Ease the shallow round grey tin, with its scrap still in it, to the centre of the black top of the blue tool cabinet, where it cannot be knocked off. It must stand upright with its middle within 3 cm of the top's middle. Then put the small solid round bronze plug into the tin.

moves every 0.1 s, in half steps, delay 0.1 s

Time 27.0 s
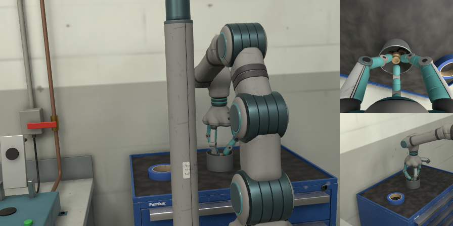C511 R540604577499600505400499498026t500477679i519511678m481512678e541506470

R500440497t500472500i527515501m474515501
R503430490t500472500i526515501m474514501
R504428482503500500500t500482500
R507424467515500503500
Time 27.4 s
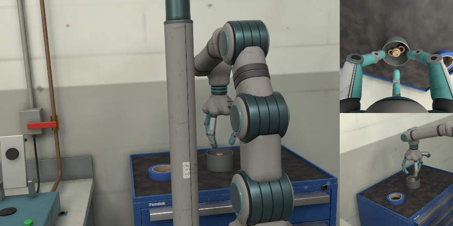C511 R540592576499600505400499498077t500451679i541524679m459524679e542504467

R508428453527500505500
R509436450527500505500m499501500
R507448454521500504500i501500500
R506462465515500503500
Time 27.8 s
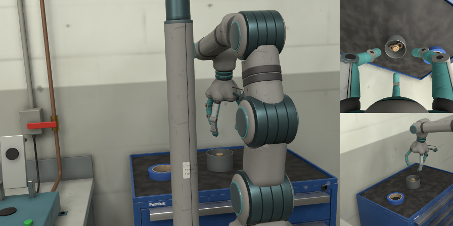C511 R541576568496598522400497498094t500443679i549529679m451528679e545500446

R504474476511500501500
R503488488
R500494497
R500500500
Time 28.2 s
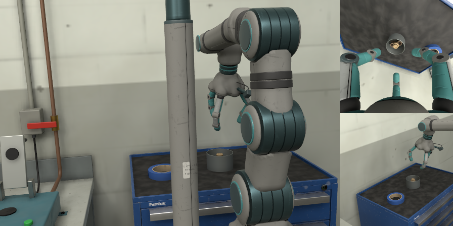C511 R542570562495595531400496497095t500443679i549529679m451528679e547501434

hold
hold
hold
hold
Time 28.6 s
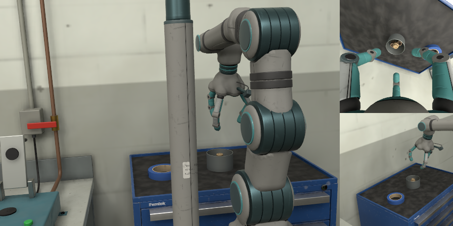C511 R542570562495595530400496497095t500443679i549529679m451528679e547501434

hold
hold
hold
hold
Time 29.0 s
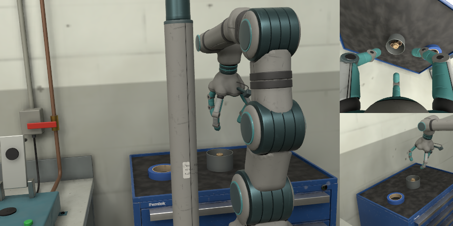C511 R542570562495595530400496497095t500443679i549529679m451528679e547501434

done
